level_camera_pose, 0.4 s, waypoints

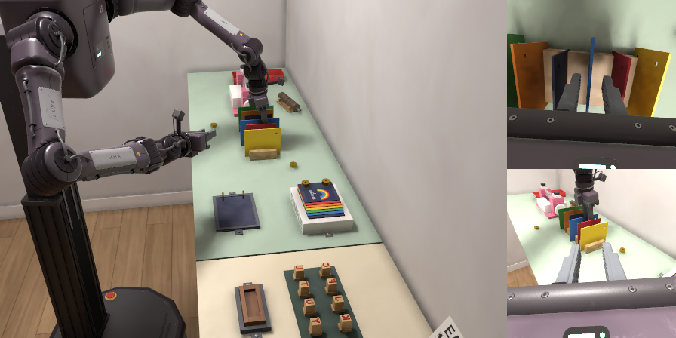R -150 668 1347, 46 18 87, 89 -15 -44, 28. L 31 805 1711, 16 99 2, 11 1 -99, 28. Base. Camera 913, -1 51 86, 100 2 0
R463667587546518587589485456028 L508701678516599502511501401028 B500500500

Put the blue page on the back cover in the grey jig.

L508701678517599502511501401000
